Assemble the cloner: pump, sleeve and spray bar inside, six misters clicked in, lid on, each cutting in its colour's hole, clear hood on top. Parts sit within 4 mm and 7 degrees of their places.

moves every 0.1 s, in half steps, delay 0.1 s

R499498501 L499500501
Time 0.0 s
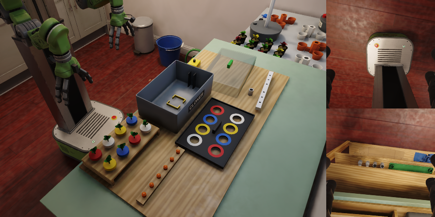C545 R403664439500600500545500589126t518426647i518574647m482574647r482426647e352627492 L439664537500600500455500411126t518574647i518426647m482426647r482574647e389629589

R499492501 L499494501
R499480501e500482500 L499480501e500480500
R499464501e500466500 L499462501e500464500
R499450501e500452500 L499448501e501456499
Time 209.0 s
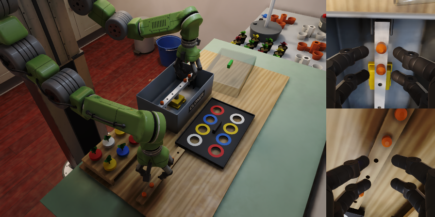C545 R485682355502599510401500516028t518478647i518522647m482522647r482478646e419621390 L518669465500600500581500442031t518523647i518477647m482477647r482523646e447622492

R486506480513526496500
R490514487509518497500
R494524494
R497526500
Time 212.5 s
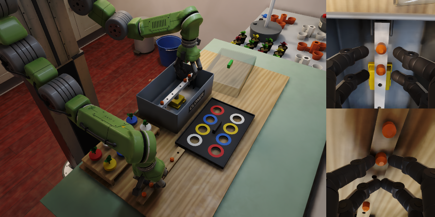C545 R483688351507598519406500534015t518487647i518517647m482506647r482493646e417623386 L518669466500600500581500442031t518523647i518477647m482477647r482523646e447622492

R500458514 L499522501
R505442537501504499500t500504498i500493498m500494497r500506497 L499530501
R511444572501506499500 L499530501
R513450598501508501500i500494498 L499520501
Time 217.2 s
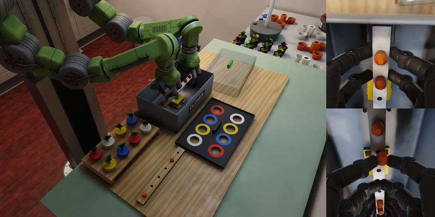C545 R498668438507597525418491557008t519491645i518514646m482504645r482496645e419626419 L519676466500600500581500442018t518517647i518483647m482483647r482517647e447625492

Lt500484493i500523490m500522490r500479491
Lt500470483i500542473m500541474r500461475
Lt500462474i500551458m500550459r500451461
Lt500463475i500550459m500549460r500452462
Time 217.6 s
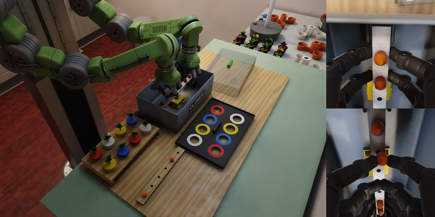C545 R498668438507597525418491557008t519491645i518514646m482504645r482496645e419626419 L519676465500600500581500442014t518514646i518485646m482485646r482515646e447625492

Lt500464476i500550460m500549461r500453463
hold
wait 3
R499498499500500497500
R501498499502500496500
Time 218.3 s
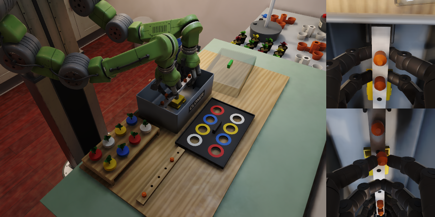C545 R498668438507596525418491557008t519491645i518514646m482504645r482496645e419626419 L519676465500600500581500442013t518514645i518485646m482485646r482514645e447625492

R501502499502500496500 L496496498
R499504499
R496506498
R497508500
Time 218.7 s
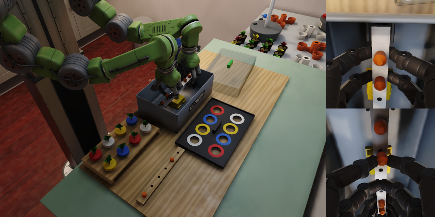C545 R499668437509596526418493557008t519491645i518514646m482504645r482496645e418626418 L519676465500600500581500442013t518514645i518485646m482485646r482514645e447625492

R497508500 L497500500
R497510500 L499500499500500500500
R497512500 L499504499
R497514500
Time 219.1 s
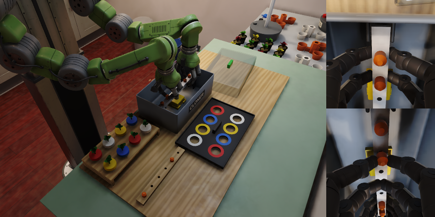C545 R499670437510596526418493557008t519491644i518514646m482504645r482496645e418627418 L519676465500600500581500441013t518514645i518485646m482485646r482514645e447625492

R497514500 L497506500
Rt499533477i501451461
hold
hold
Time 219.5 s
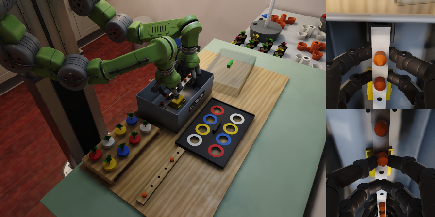C545 R499670437510596526418493557007t518491644i518514645m482504645r482496645e418627418 L518676465500600500581500441013t518514645i518485646m482485646r482514645e447625492

R496504498 L499500499
R497496500 L499498499
R497492500
R497488500 L497498500
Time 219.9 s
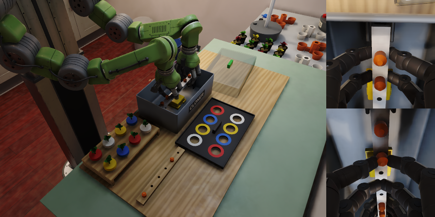C545 R499670437509596525418493557007t518491644i518514646m482504645r482496645e418627418 L519676465500600500581500441013t518514645i518485646m482485646r482514645e447625492

R496486501
R496486501
R497490500
hold
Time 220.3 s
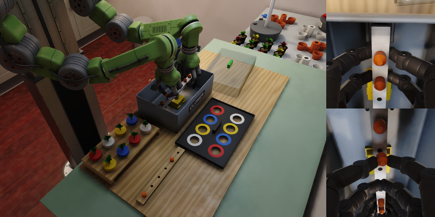C545 R499667437509596526418493557007t518491644i518514646m482504645r482496645e418626418 L519676465500600500581500441013t518514645i518485646m482485646r482514645e447625492

hold
hold
R497504500499500501500
R497510497498500504500
R497512497498500504500
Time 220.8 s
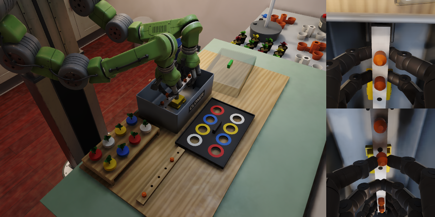C545 R499667437509596526418493557007t518491644i518514646m482504645r482496645e419626418 L519676465500600500581500441013t518514645i518485646m482485646r482514645e447625492

R499510499499500501500
R497508500
R497508500 L497500500
R497512500 L497504500
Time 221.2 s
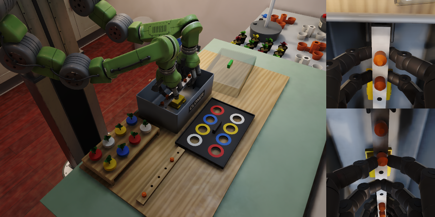C545 R499669437507597525418492557007t518491644i518514646m482504645r482496645e419626419 L519676465500600500581500441013t518514645i518485646m482485646r482514645e447625492

R497514500
Rt501533478
R496512498
hold
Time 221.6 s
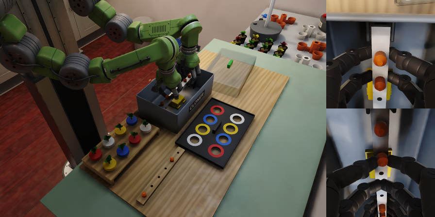C545 R499670437508597524418492557007t518491644i518514645m482504645r482496645e419626419 L518676465500600500581500441013t518514645i518485646m482485646r482514645e447625492

L497506500
hold
R496516498 L499508501
R496522498 L499510501
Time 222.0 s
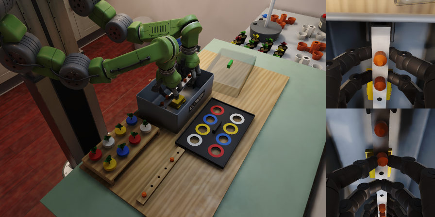C545 R499670437508597524418492557007t518491644i518514645m482504645r482496645e419626419 L518676465500600500581500441013t518514645i518485646m482485646r482514645e447625492

R496530498 L497514500
R496536498 L497516500
R496542498 L499520501
R494548497 L499526501
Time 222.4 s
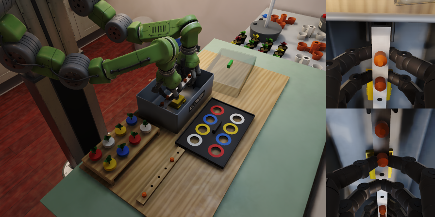C545 R499671437508597524418493557007t518491644i518514645m482504645r482496645e420626419 L518676465501600500581499441013t518514645i518485646m482485646r482514645e448626492

hold
R494540500 L499522501
R494526500 L499514501i500549461
R494510500 L499506501
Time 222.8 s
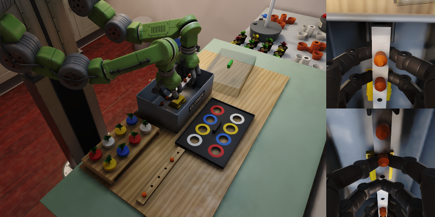C545 R499672437508597524418493557007t518492643i518515645m482504645r482496645e420627419 L518676465501600500581499441013t518514645i518485646m482485645r482514645e448626492

R496502498 L500500500
R494496500 L499496501
R494496500t500533477i500451462 L497496500
hold
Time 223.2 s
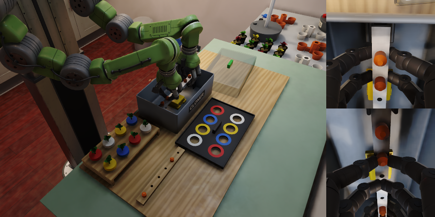C545 R499671437507597524418492557008t518491644i518515645m482504645r482496645e419627419 L519676465500600500581500441013t518514645i518485646m482485645r482514645e447625492

hold
hold
R494498500t500527484i500460475m500462471r500537472
R494498500t500510496i500484494m500485493r500515493
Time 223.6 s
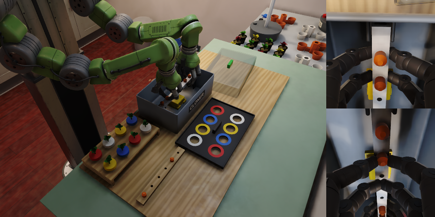C545 R499671437507597525418492557008t518491644i518515645m482504645r482495645e419627419 L519676465500600500581500441013t518514645i518485646m482485646r482514645e447625492

Rt500499500i500500501m500500501r500500501
R496494498i500501500m500501500r500499500
R495472491t500499499i500501499m500501499r500499499
R492452477500498500500t500499499i500502499m500501499r500499499
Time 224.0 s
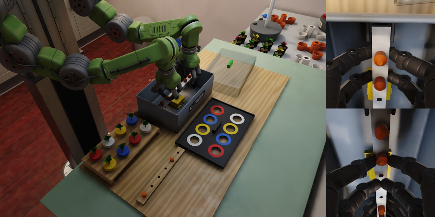C545 R499670437507597525418492557013t518488645i518517646m482507647r482493646e419627418 L519676465500600500581500441013t518514645i518485646m482485645r482514645e447625492

R484452446499496499500t500495500i500505500m500506500r500494500 L497498500
R477464415499494499500t500494501m500511500r500489500
R474474398499492499500t500495502i500503501m500511501r500490501
R474482395497490500500i500500501r500493501
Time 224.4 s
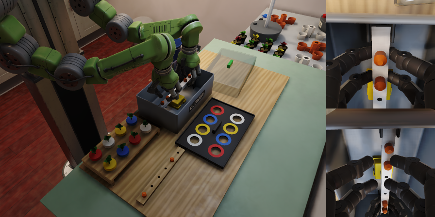C545 R496661424508597524417493555022t518483645i518521646m482514646r482486646e417624415 L519676465500600500581500441013t518514645i518485646m482485645r482514645e447625492

R474500395496490498500t500498501
R473518396496492498500r500498500
R474528398497492500500m500501500
R474532398496492498500r500499500
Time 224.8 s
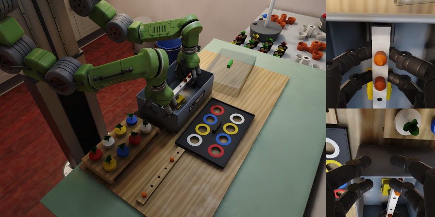C545 R491662402507597523413495549024t518481647i518520647m482519647r482481646e414622408 L519676465500600500581500441013t518514645i518485646m482485645r482514645e447625492

R474534398496492498500
R473534399496492498500
R475532399497492497500
R475532399497492497500
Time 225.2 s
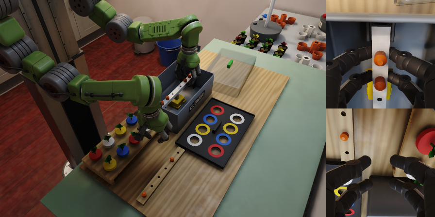C545 R486669380507597522410497544024t518481647i518520647m482520647r482480646e413623400 L519676465500600500581500441013t518514645i518485646m482485645r482514645e447625492

R475532399496492498500
R474532400496492498500
R474532400496492498500
R474532403496492498500
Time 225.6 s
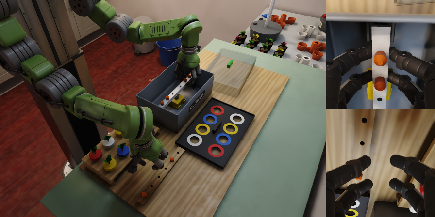C545 R481677359507597521408498538024t518481647i518520647m482520647r482480646e414622392 L519676465500600500581500441013t518514645i518485646m482485645r482514645e447625492

R478532419497494497500
R484532440497496497500
R492532469
R496528490
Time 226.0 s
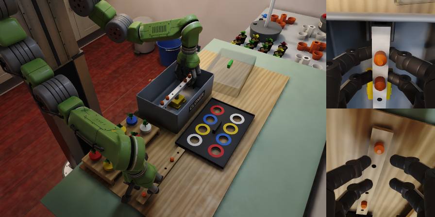C545 R477684343507598520406500534024t518481647i518520647m482520647r482480646e415621383 L519676465500600500581500441013t518514645i518485646m482485645r482514645e447625492

R497524503
R498516504
hold
hold
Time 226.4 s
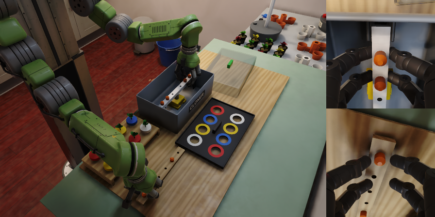C545 R477688343507598520406500534024t518481647i518520647m482520647r482480646e415622382 L518676465500600500581500441013t518514645i518485646m482485645r482514645e447625492

hold
hold
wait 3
Rt500505500i500495500m500494500r500504500
hold
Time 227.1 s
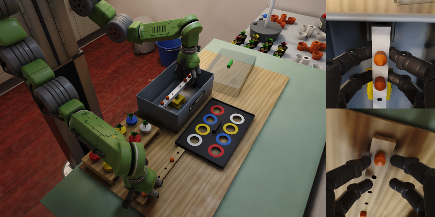C545 R477688343507598520406500534024t518481647i518520647m482520647r482480646e415622383 L519676465500600500581500441013t518514645i518485646m482485645r482514645e447625492

Rt500505500i500495500m500494500r500504500
Rt500505500i500498500m500494500r500504500
Rt500501500i500499500m500494500r500504501
Rt500500499m500494499r500504500
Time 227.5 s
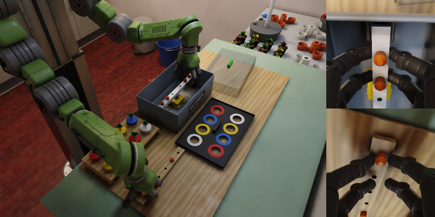C545 R477688343507598520406500534016t518486647i518517647m482512647r482486646e415622383 L519676465500600500581500441013t518514645i518485646m482485645r482514645e447625492

Ri500499499m500494500r500505500
Rm500495500r500506500
Rr500505500
Rr500506500
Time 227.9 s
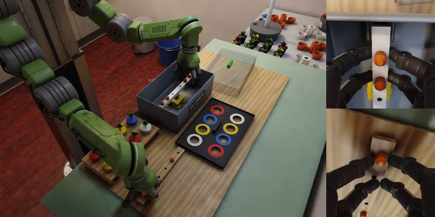C545 R477688343507598520406500534016t518485646i518517647m482506647r482491647e415622383 L519676465500600500581500441013t518514645i518485646m482485645r482514645e447625492

Rt500503499i500494498m500495497r500505497
Rt500505498i500492497m500492496r500506496
R500486506t500504499i500493498m500493497r500505497
R502464514r500505498
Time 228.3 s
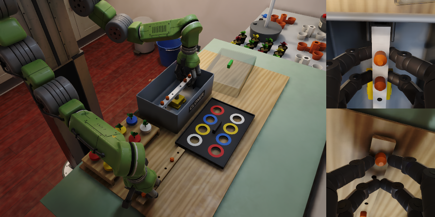C545 R477688343507598520406500534016t518485646i518517647m482505646r482493646e415622383 L519676465500600500581500441013t518514645i518485646m482485645r482514645e447625492

R508452537500502500500
R515454568500506500500t500504498m500493497r500506497
R522460592500506500500r500507497
R525462601500506500500i500495498
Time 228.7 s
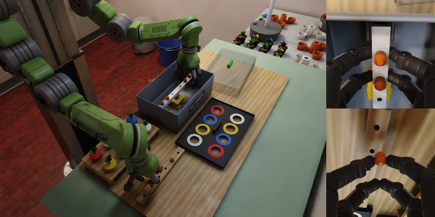C545 R480679353508598519407501537012t518487646i518514646m482504646r482492646e414622387 L519676465500600500581500441013t518514645i518485646m482485645r482514645e447625492

R525462601501506501500t500504499
R525462598501508501500
R523464597503508500500
R523464597501508499500
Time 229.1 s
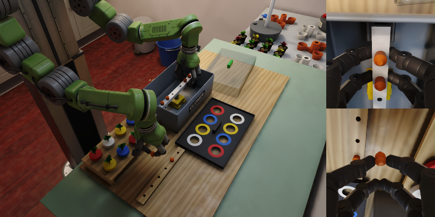C545 R485672374509598518409500542011t518487646i518514646m482504646r482492646e412624397 L519676465500600500581500441013t518514645i518485646m482485645r482514645e447625492

R523462597501506499500
R523462597501506501500
R523462597501506501500
R523464597500508500500
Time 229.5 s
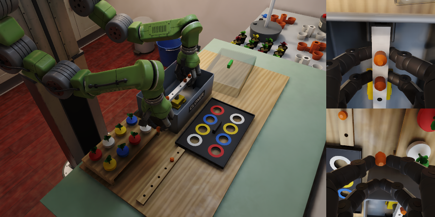C545 R490664394509598518411500546011t518487646i518514646m482504646r482492646e413624405 L519676465500600500581500441013t518514645i518485646m482485645r482514645e447625492

R523468600501508499500
R525472601503506500500
R523484600503506500500e518488533
R523498600501508499500e516494537
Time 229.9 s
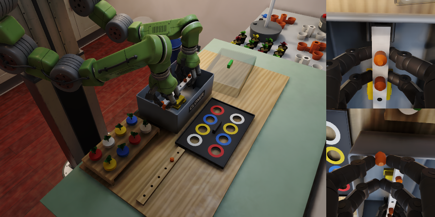C545 R496658415510598518414500551011t518487646i518514646m482504646r482492646e416622411 L519676465500600500581500441013t518514645i518485646m482485645r482514645e447625492

R523512602501508499500
R523522600501508499500
R522526590501506499500
R517530575501504499500
